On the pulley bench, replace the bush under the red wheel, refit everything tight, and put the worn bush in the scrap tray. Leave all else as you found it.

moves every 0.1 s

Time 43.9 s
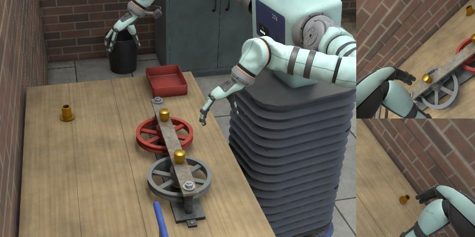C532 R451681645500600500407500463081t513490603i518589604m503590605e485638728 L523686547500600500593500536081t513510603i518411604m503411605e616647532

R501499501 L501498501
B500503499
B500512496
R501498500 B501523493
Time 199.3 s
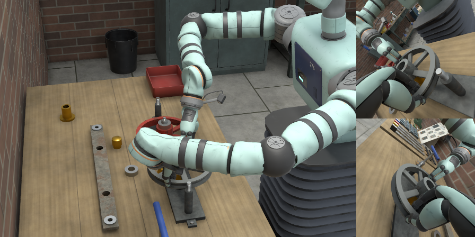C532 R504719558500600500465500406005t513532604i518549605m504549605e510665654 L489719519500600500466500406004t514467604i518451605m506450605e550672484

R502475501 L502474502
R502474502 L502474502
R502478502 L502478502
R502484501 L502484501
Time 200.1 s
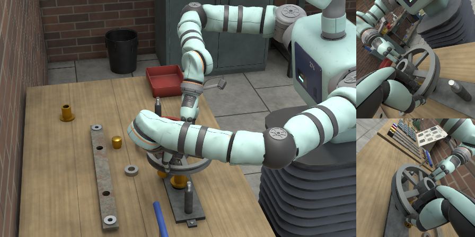C532 R504708558500600500465500406005t513532604i518549605m504549605e510657654 L489708519500600500466500406004t514467604i518451605m506450605e550666484

hold
hold
R503496501
L503496502
R503495501
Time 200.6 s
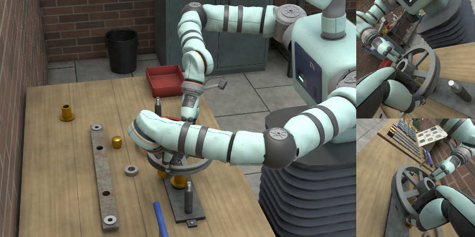C532 R504708558500600500465500406005t513532604i518549605m504549605e510657654 L490708519500600500466500406004t514467604i518451605m506450605e550666484

hold
hold
hold
R509497510500497500500 L513495509500497500500
R517497520500493500500 L525496517500494500500
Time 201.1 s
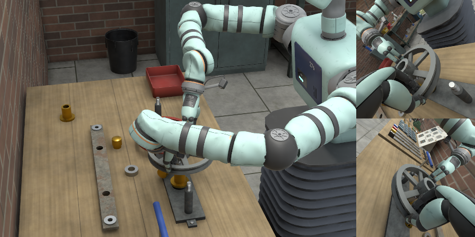C532 R505708560500600500467500406005t513532604i518549605m504549605e511657656 L491708520500600500468500405004t514468604i518451605m506450605e552667482

R524496529500490500500 L537496525500491500500e523501476
R528496536500487500500 L546496531500487500500e528500474
R529499538500485500500 L551498534500485499500e528500476
R527503537501484499500 L550502533500484499500e525500481
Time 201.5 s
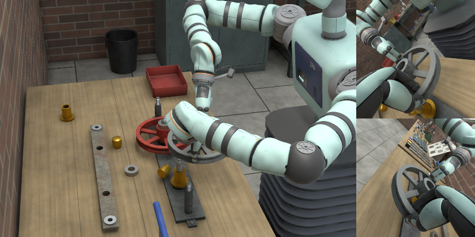C532 R516709573500600499485499401005t513532604i518549605m504549605e514658670 L509708532500600499485499401004t514468604i518451605m506450605e564667470

R522513532501484499500 L546514530500484499500e522506485
R517525527500484499500 L541525526500484499500e519511489
R511536519500484499500 L533536519500485499500e515517493
R504540511501486500500 L525540513500486499500e513521496
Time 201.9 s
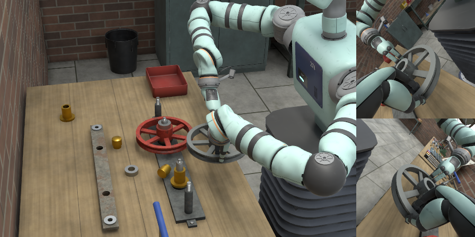C532 R523720585501600499509499400005t513532604i518549605m504549605e518665680 L527720543500600499509499400004t514467604i518451605m506450605e573671465

R501536505501489500500 L516536507501489500500m498519490e510521499
R499528502500492500500 L510528503500493500500e506517500
R500518501 L506519501500496500500e502511502
R501510501 L503511501
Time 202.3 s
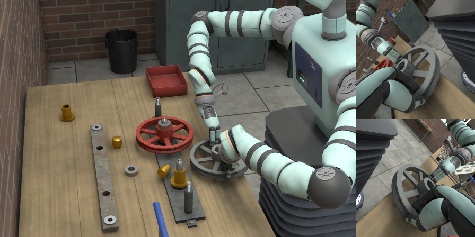C532 R522734586501600500521499402005t513532604i518549605m504549605e519674680 L531734545501600500521499402004t513467604i518451605m505450605e576679464

R502506501 L502507501
R503505501 L502506500
R501501501500500500500
L501498500
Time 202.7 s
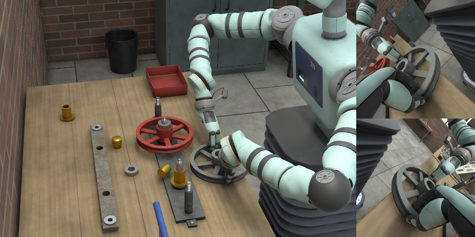C532 R523738586501600500521499402005t514532604i518549605m504549605e520677679 L531738545501600500521500402004t513467604i518451605m505450605e577681465

R501497501
hold
R501499501t504535478i498474486m500485492 L501500500t506465478i497525487m499514493
Rt501513495i499491497m500495498 Lt502487495i499509497m499505498
R501499501500499500500t500499500i500501500m500501500 L501500500499499500500t500501500i500499500m501500500
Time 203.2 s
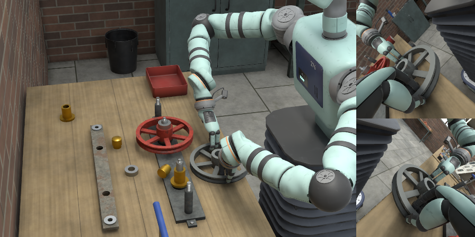C532 R523738586501600500521499402005t513532604i518549605m504549605e520677679 L531738545501600500521500402005t513468604i519451605m503449605e577681465

Rt500499500i500501500 Lt500501500i500499500m502499500
R501497500t500499500i500501500m500502500 L501499500t500501500i500498500m501498500
R501489500t500498500i500502500m500502500 L501493500t500501500i500498500m500498500
R501480500500501500500t500494499i500505499m500505499 L501486500500501500500t500507500i500495500m500495500
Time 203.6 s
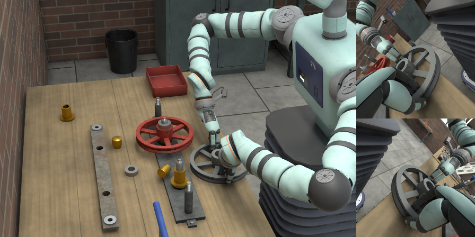C532 R522736586501600500521499402011t513529604i518552606m504552606e519676679 L531737545501600499522499402010t513470604i519448606m505447606e576680465

R501478500t500487499i500511499m500510499 L502478500t500514500i499488500m499489500
R502481501t500485500i500514500m500513500 L501472501501500499500t500517500i499485500m499485500
R501488501t500489500i500509500m499509500 L498463500503494496500m499489500
R501495500 L494454500505489493500i500495499m499495499
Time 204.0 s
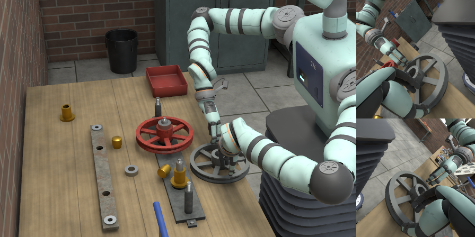C532 R523729586501600500521499402036t513516604i518564605m504563605e519671680 L531725545503600501524501403039t513485604i518434606m504433606e576673463

Rt499498500 L487451500507486491500i500499500
L478454499508484489500
L467464499507483487500
L457475499507483486500
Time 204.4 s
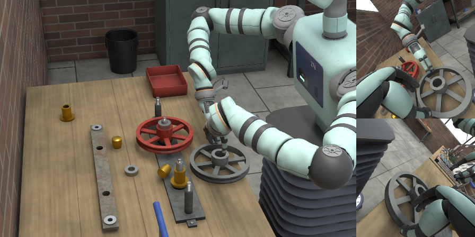C532 R523729586501600500521499402039t512513604i518565605m503564605e519671680 L521706545518597514547504412043t513488604i518433606m504433605e572664464

L450488499506483486500
L447497498505482485500
L448502498504482484500
L449506498503483484500
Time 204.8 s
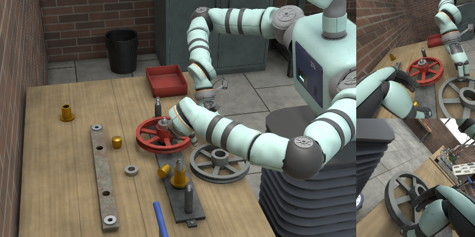C532 R522729586501600500521500402039t512513604i518565605m503564605e519671680 L499704545536589529568496427043t513488604i518433606m503433605e559665474

L454518499502484484500
L461530499502485484500
L474540499501486485500
L485544499500489487500
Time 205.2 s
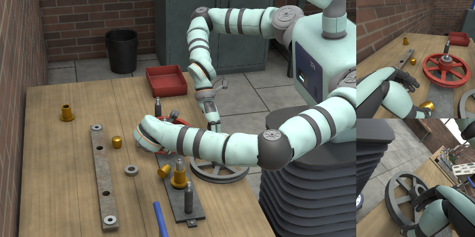C532 R522729586501600500521499402039t512513604i518565605m503564605e519671680 L482715545549576541580479443043t513488604i518433606m503433605e548671488

L494537498499492491500
L499526499499495495500
L502514500499497498500
L502504500499499499500
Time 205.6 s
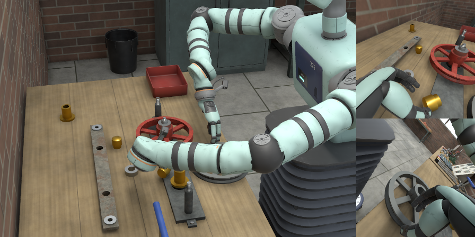C532 R523729586501600500521499402039t512513604i518565605m503564605e519671680 L480727545553571546582471450043t513488604i518433606m503433605e546677493

hold
hold
hold
hold
R501499499 L501499499
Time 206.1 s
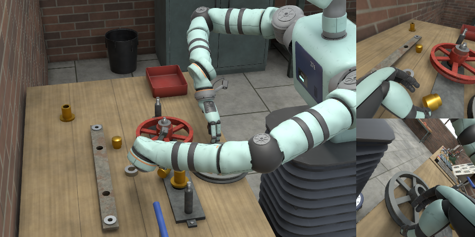C532 R523729586501600500521499402039t512513604i518565605m503564605e519671680 L480727545554571545581470450043t513488604i518433606m503433605e545677494

R500499499
L501498499
R501498500
hold
hold
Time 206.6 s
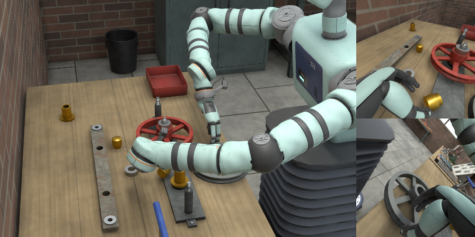C532 R522729586501600500521499402039t512513604i518565605m503564605e519671680 L480727544554571545581470450043t513488604i518433606m503433605e545677494

L504502502
L507506504
L508507505
L508507505
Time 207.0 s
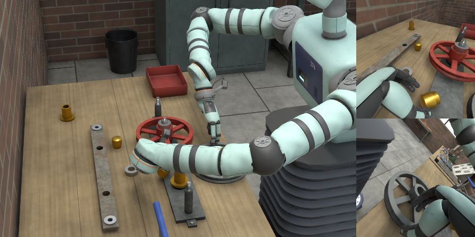C532 R522729586501600500521499402039t512513604i518565605m503564605e519671680 L482729546554571545581470450043t513488604i518433606m503433605e546679493

L508507505500499500500
L507506505
L507506505
L507506505
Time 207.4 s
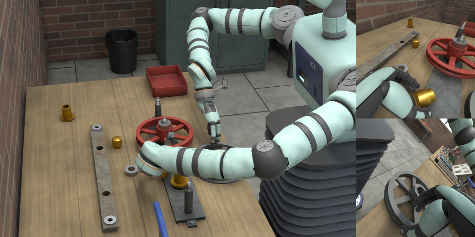C532 R522729586501600500521499402039t512513604i518565605m503564605e519671680 L484733548553571546582470451043t513488604i518433606m503433605e548681491

L505503503
hold
hold
Lt500497501i500503500m500502501
Lt500495501i500505500m500504501
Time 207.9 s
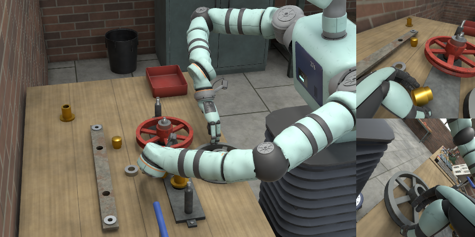C532 R522729586501600500521499402039t512513604i518565605m503564605e519671680 L485734549553571546582470451041t513487604i518434606m503433605e548681491

Lt500495500m500504500
Lt500495500i500506500m500505500
Lt500495500i500506500m500506500
Li500506500m500505500
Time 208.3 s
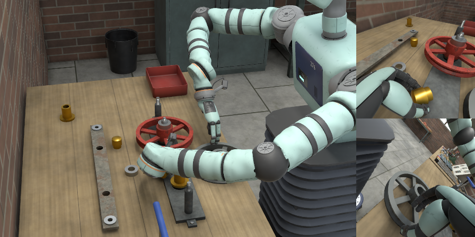C532 R522729586501600500521499402039t512513604i518565605m503564605e519671680 L485734549553571546582470451029t513482605i518440606m504440606e548681491

Lt500498500i500501500m500505500
Lt500500499m500506500
hold
Lt500493499i500506499m500501499
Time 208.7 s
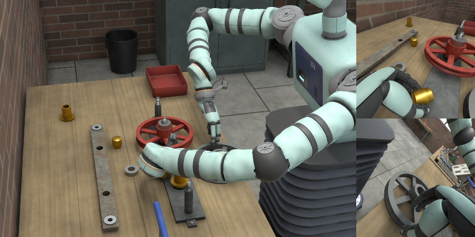C532 R522729586501600500521499402039t512513604i518565605m503564605e519671680 L485734549553571546582470451028t513483604i518441606m503444606e548681491

Lt501484497i499511497m500502498
Lt502476494i499515496m500505497
Lt502476493i499515495m500507497
hold
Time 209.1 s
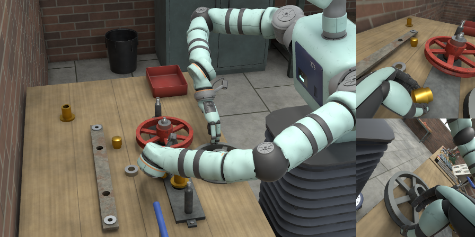C532 R522729586501600500521499402039t512513604i518565605m503564605e519671680 L485734549553571546582470451025t513480604i517442605m503443605e548681491

Li500516495
hold
hold
hold
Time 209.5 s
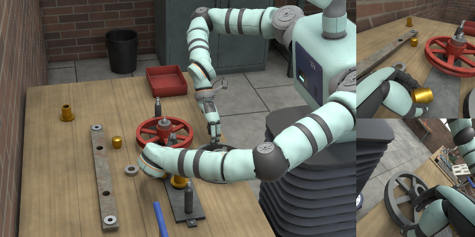C532 R522729586501600500521499402039t512513604i518565605m503564605e519671680 L485734549553571546582470451025t512480605i519442605m503443605e548681491

hold
hold
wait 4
L502497501
L502491501
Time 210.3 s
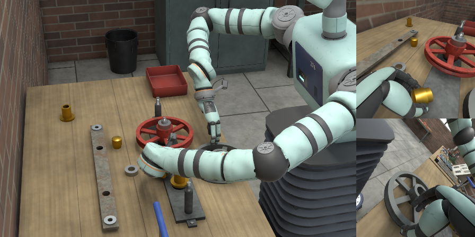C532 R522729586501600500521499402039t512513604i518565605m503564605e519671680 L485734549553571546582470451025t512480604i519442605m503443605e548681491

L501484500
L501480500
L501479500t504478493
L501481500
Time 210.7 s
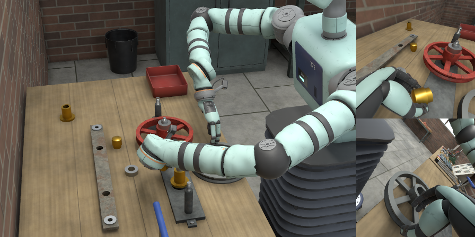C532 R522729586501600500521499402039t512513604i518565605m503564605e519671680 L485727549553571546582470451025t512480604i519442605m503443605e548677489

L501484500
L502490500
hold
hold
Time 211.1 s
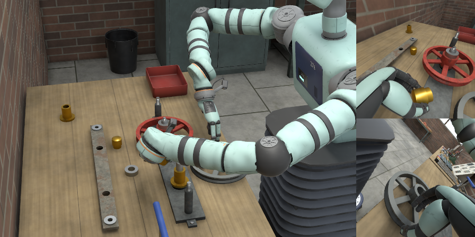C532 R522729586501600500521499402039t512513604i518565605m503564605e519671680 L485723549553571546582470451025t513480604i519442605m503443605e548675488

hold
L500491498495499501500
L498484495489498501500
L495483491484498502500
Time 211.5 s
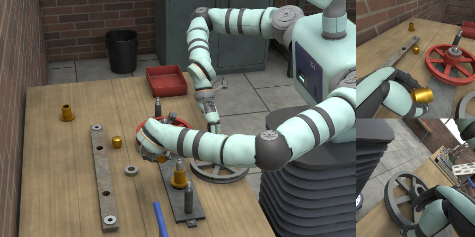C532 R522729586501600500521499402039t512513604i518565605m503564605e519671680 L484720547552577539583466456025t513480604i519442605m503443605e548671488

L493486487482498502500
L493490485481497502500
L492493485481496503500
L492495486481496504500
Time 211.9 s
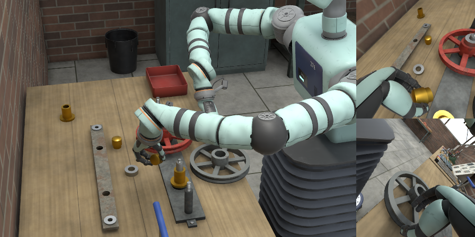C532 R522729586501600500521499402039t512513604i518565605m503564605e519671680 L480717540547587518587459471025t513480604i519442605m503443605e545661490

L493496487481497504500
L494496487481497504500
L494496487482496505500
L493497487482496505500
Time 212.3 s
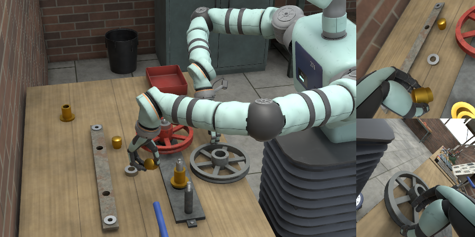C532 R522729586501600500521499402039t512513604i518565605m503564605e519671680 L477716534541591498590459486025t513480604i519442605m503443605e543655494

L494499487482496505500
L494500488482496506500
L494500488482496506500
L494501488482496506500
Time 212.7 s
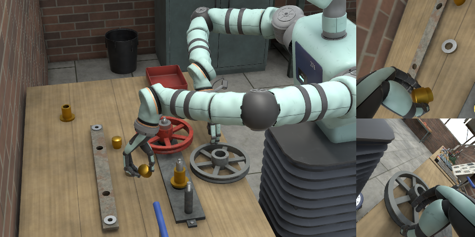C532 R522729586501600500521499402039t512513604i518565605m503564605e519671680 L473717526534590473594466504025t513480604i519442605m503443605e541651499

L494503487482497507500
L494505488482497508500
L494507488482496508500
L495511489483496508500t504478493i498516495m501506498
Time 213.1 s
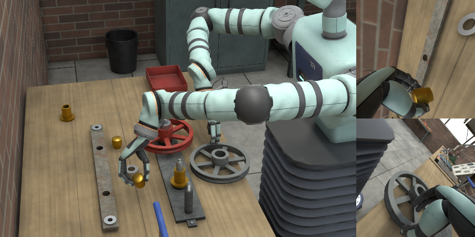C532 R522729586501600500521499402039t512513604i518565605m503564605e519671680 L469720520525583451597480517025t513480604i519442605m503443605e539651505

L496514491483497508500
L498517493483497508500
L499520495484497508500
L500518498487498508500e494518521
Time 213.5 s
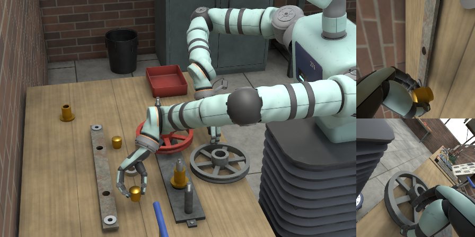C532 R522729586501600500521499402039t512513604i518565605m503564605e519671680 L467728517519572433597497524025t515480605i517442605m504444605e536657512

L501514500490499506500e497514517
L502507500
hold
L502498500500500500500t500478493
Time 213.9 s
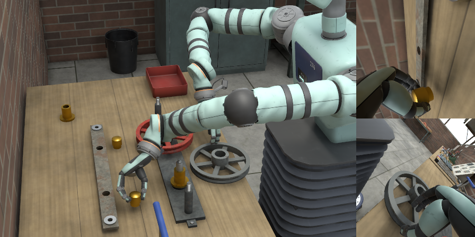C532 R522729586501600500521499402039t512513604i518565605m503564605e519671680 L467731517516568428597503525025t515480605i517442605m504444605e535661517

hold
L501499499
L501503498501500499500
L501506497502500498500
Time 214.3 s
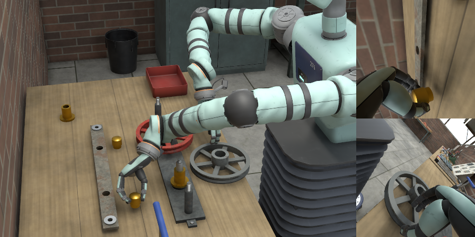C532 R522729586501600500521499402039t512513604i518565605m503564605e519671680 L467732516517568429597501525025t514480605i517442605m504444605e535661517

L502506497
L502505499
L501505500
L501504500
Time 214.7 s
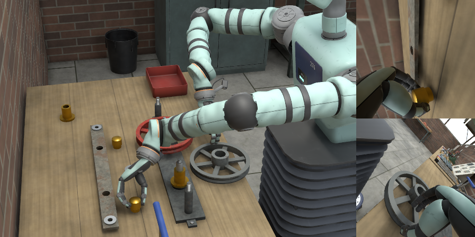C532 R522729586501600500521499402039t512513604i518565605m503564605e519671680 L467735516518569429597500525025t514480605i517442605m504444605e535664517

L502502500
hold
hold
Lt500483496i500512497m500504499
